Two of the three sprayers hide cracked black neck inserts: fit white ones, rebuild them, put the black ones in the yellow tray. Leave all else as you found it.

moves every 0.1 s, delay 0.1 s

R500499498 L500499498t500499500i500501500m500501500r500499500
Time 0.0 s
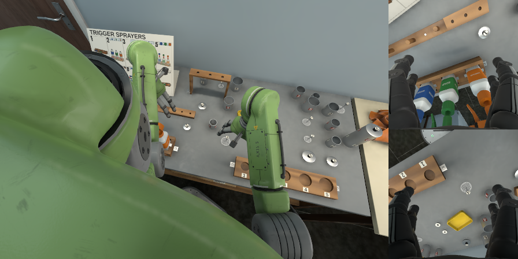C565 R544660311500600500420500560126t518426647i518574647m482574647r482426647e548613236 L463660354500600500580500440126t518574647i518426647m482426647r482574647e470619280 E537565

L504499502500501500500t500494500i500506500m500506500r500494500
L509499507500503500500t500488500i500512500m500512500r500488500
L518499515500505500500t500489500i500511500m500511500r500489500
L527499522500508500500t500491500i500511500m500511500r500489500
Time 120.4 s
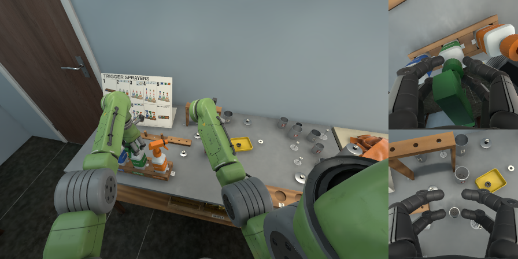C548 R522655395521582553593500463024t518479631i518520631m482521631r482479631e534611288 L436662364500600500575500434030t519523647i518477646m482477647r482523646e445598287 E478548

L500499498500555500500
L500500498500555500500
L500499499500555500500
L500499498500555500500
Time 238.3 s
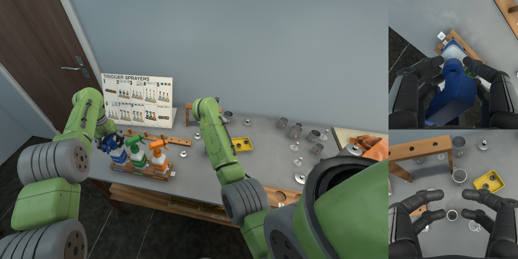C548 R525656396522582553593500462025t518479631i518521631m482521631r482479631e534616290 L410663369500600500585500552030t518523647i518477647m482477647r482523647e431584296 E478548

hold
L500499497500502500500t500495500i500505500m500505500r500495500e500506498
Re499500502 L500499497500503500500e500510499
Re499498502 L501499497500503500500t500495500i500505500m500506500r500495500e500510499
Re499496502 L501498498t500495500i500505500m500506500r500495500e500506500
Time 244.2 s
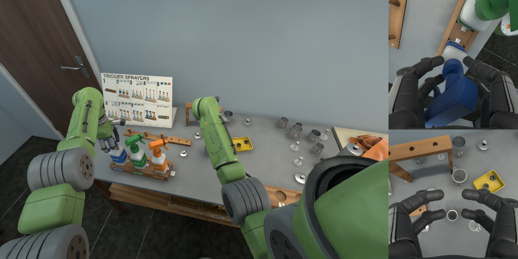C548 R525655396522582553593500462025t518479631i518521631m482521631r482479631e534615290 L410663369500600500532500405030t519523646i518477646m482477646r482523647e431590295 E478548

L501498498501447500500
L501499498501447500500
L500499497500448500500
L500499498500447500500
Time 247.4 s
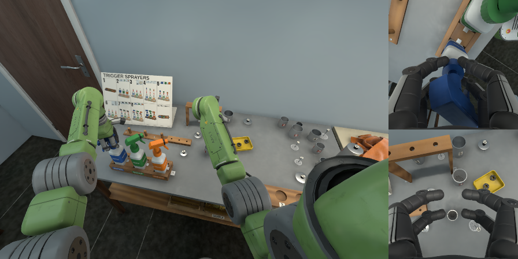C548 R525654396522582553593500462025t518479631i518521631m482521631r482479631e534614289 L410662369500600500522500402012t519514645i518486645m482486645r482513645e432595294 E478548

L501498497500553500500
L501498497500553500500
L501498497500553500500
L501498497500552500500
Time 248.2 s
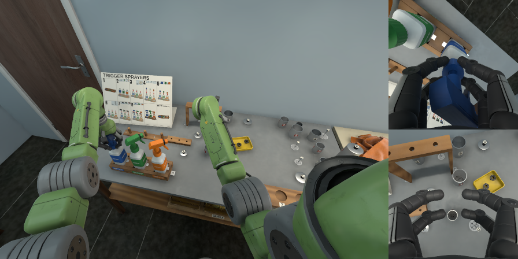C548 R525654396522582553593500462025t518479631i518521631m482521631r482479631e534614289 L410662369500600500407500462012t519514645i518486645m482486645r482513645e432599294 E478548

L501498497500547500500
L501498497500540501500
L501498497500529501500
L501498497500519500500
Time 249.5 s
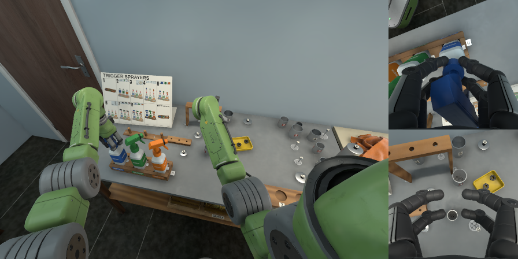C548 R525654396522582553593500462025t518479631i518521631m482521631r482479631e534614289 L410662369500600500414500552016t519516645i518485645m482485646r482515646e431600294 E478548

L500499497500485500500t500502500i500498500m500498500r500502500
L500499497500472500500t500504500i500496500m500496500r500504500
L500499497500460500500i500496500
L500499497500452500500t500501500r500503500
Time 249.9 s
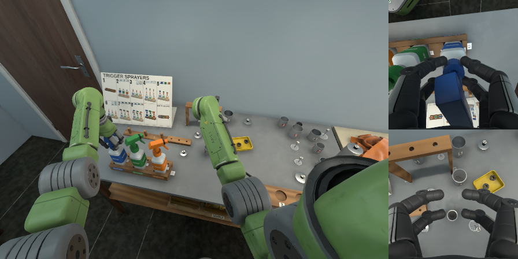C548 R525654396522582553593500462025t518479631i518521631m482521631r482479631e534614289 L410662369500600500403500525022t519519646i518482645m482482646r482517646e431599294 E478548

L501499498500448500500i500499500
L501499498500446500500t499500500i500499500m500498500r500503500
L501498498500446500500t499501500
L500499498500446500500t500502501i500498501m500498501r500503501
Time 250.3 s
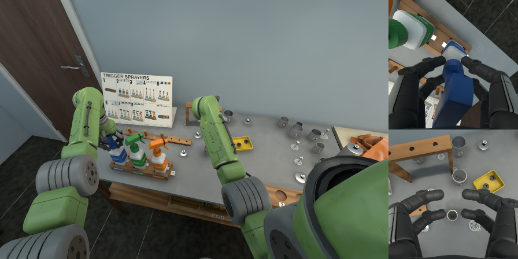C548 R525654396522582553593500462025t518479631i518521631m482521631r482479631e534614290 L410662369500600500412500452025t519520646i518480645m482480646r482520646e432597295 E478548

L500499498500446500500t500502501m500498501e499494500
L500499498501445500500i500498501
L501499497500445500500t500501500m500499500
L500499498500446500500
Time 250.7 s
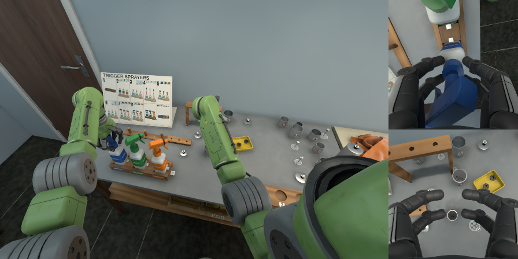C548 R525654396522582553593500462025t518479631i518521631m482521631r482479631e534614290 L410662369500600500471500404028t518522647i518478646m482478647r482522647e431595295 E478548

L500498499501446500500e499495501
L500499498501446500500e500501499
L501499497500446500500
Re499499502 L501498498500445500500e499500502
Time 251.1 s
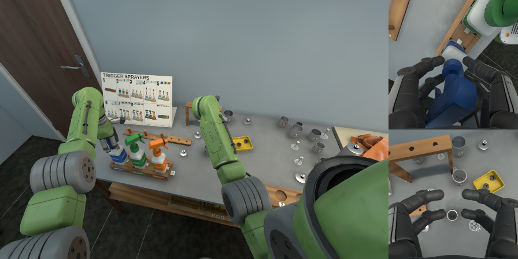C548 R525654396522582553593500462025t518479631i518521631m482521631r482479631e534614290 L410662369500600500537500407029t519523646i518477647m482477647r482523647e431593295 E478548

L501499498500445500500
L500500497500446500500
L500498498501446500500
L500499497500446500500
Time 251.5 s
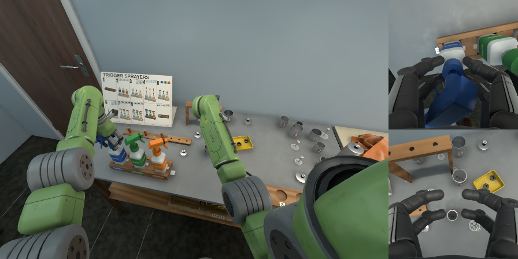C548 R525653396522582553593500462025t518479631i518521631m482521631r482479631e534613290 L410661369500600500595500468029t519523646i518477647m482477647r482523647e431590295 E478548

L500499498500447500500
L500498498500452500500
L501499498500460500500
L501499498500471500500
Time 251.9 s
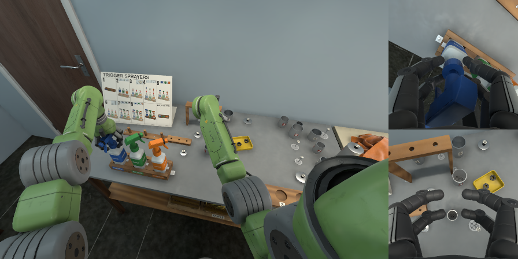C548 R525653396522582553593500462025t518479631i518521631m482521631r482479631e534613290 L410661369500600500592500539029t519523646i518477647m482477647r482523647e431585296 E478548

L501499498501481500500
L500499497500491500500
L500499497
hold
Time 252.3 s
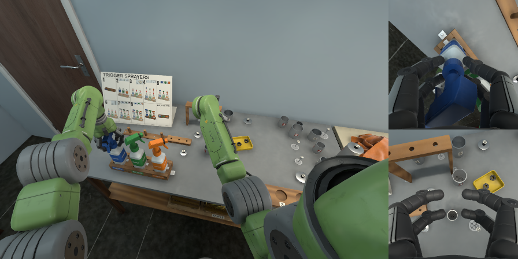C548 R525653396522582553593500462025t518479631i518521631m482521631r482479631e534613290 L410661369500600500581500559029t519523646i518477647m482477647r482523647e431583296 E478548

hold
hold
L501499498501502501500t500498500i500503500m500503500r500496500
L501499498501503501500t500495500i500505500m500505500r500494500
L501499497500503500500i500505500
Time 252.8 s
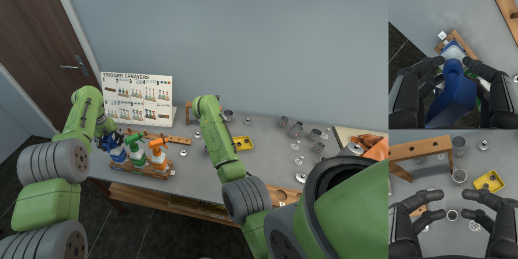C548 R525653396522582553593500462025t518479631i518521631m482521631r482479631e534613290 L410661369500600500582500558027t519522646i518479647m482479647r482521647e431583296 E478548

Lt500495500i500505500m500505500r500494500
L500499498t500495500i500505500m500505500
L500499498500501500500t500497499i500505498m500504498r500495498
L500499498500507500500t500495498i500510496m500508497r500491496
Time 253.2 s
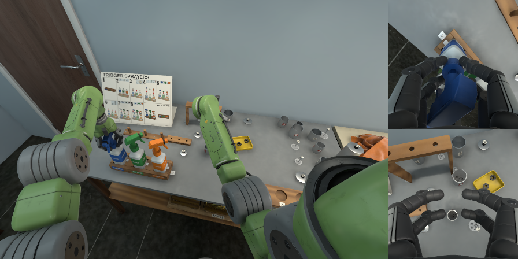C548 R525653396522582553593500462025t518479631i518521631m482521631r482479631e534613290 L410661369500600500583500556018t519516647i518483647m482484647r482515647e431583296 E478548

L500499498500515500500t500493496i500512494m500511495r500488494
L500499498500528500500t500493497i500512495m500511496
L500498498501537500500
L500498498501533500500
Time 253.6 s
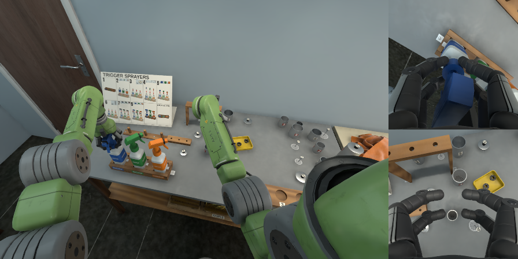C548 R525653396522582553593500462025t518479631i518521631m482521631r482479631e534613290 L410662369500600499595500530014t519515645i518485645m482486645r482513645e431585296 E478548

L500498498500524500500t500492497i500512495m500511495r500488495
L501498498500519500500t500493497i500510496m500509496r500489496
L501498498500517500500
L501498498500517500500m500509497
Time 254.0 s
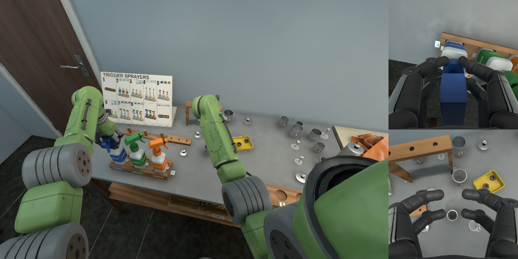C548 R525653396522582553593500462025t518479631i518521631m482521631r482479631e534613289 L410662369500600500600500496014t519515645i518485645m482486645r482513645e431587295 E478548

L501498498500517500500t499492497i500513495m500511496r500487495
L501498498500517500500t499494498i500511496m500509497r500489496
L501498498501517500500r500490496
L501498498501517500500
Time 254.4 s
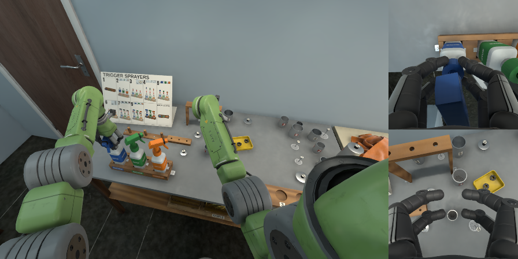C548 R525653396522582553593500462025t518479631i518521631m482521631r482479631e534613289 L410662369500600500596500472014t519515646i518485645m482486645r482513646e431588295 E478548

L501498498500517500500t500493497m500511496r500489495
L501498498500517500500t500491497i500514495m500513495r500487495
L501498498500519500500t500494497i500511496m500510496r500490496
L501498498500530500500t500493497i500512496m500510496r500489496
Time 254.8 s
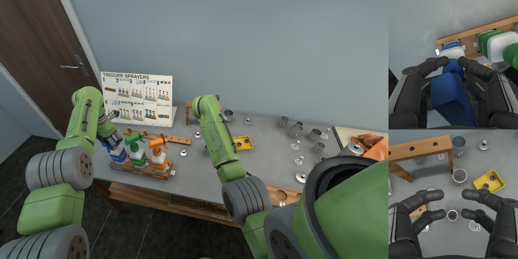C548 R525653396522582553593500462025t518479631i518521631m482521631r482479631e534613289 L410662369500600500586500449013t519515646i518485646m482486645r482513646e432589295 E478548

L501498498500540500500t499492497i500514495m500512495r500487495
L501498498500536500500t499493497i500512495m500510496r500489495
L501498498500525500500t499492496i500513494m500512495r500487494
L501498498500519500500t500493497i500511495m500510496r500489495
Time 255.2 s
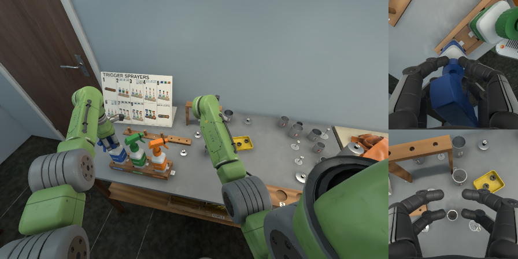C548 R525653396522582553593500462025t518479631i518521631m482521631r482479631e534613289 L410662369500600500556500417014t519515645i518485646m482486645r482513646e432591295 E478548

L501498497500517500500i500510496m500509496r500490496
L501498497500517500500
L501498498500517500500
L501498498500517500500
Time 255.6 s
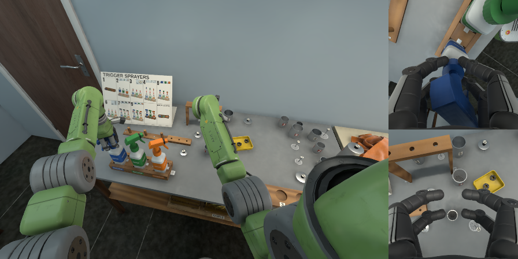C548 R525653396522582553593500462025t518479631i518521631m482521631r482479631e534613289 L410662369500600500530500405014t519515645i518485645m482486645r482513646e432592295 E478548

L501498497500517500500
L501498497500517500500i500511495m500510496r500489495
L501498498500517500500t499494498i500511496m500509497r500490496
L501498498500517500500t499492497i500513495m500511495r500488495
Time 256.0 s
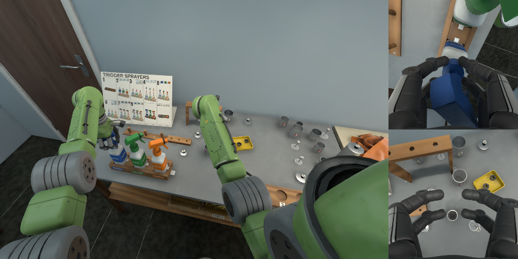C548 R525653396522582553593500462025t518479631i518521631m482521631r482479631e534613289 L410662369500600500506500400014t519515645i518485645m482486645r482513645e432593294 E478548

L501498497500518500500t499494497i500510496m500509496r500490496
L501498497500527500500
L501498497500534500500
L501498498500529500500
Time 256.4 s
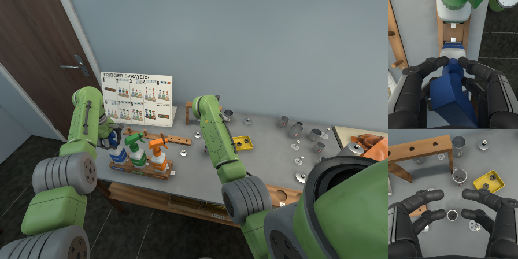C548 R525653396522582553593500462025t518479631i518521631m482521631r482479631e534613289 L410662369500600500480500402014t518515645i518485645m482486645r482513645e432594294 E478548

L501498497500518499500t500494498
L501498497500512499500t500492497i500513495m500511496r500488495
L501498497500511500500t500491497i500515495m500513495r500486495
L501498497500511500500t500490496i500517493m500515494r500484493
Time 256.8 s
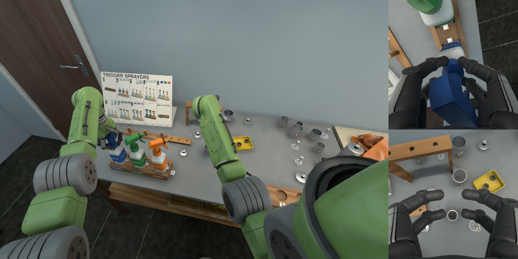C548 R525653396522582553593500462025t518479631i518521631m482521631r482479631e534613289 L410662369500600500450500413014t519514645i518485645m482486645r482513645e432595294 E478548

L501498497500511500500
L501499497500499500500
hold
L501498497
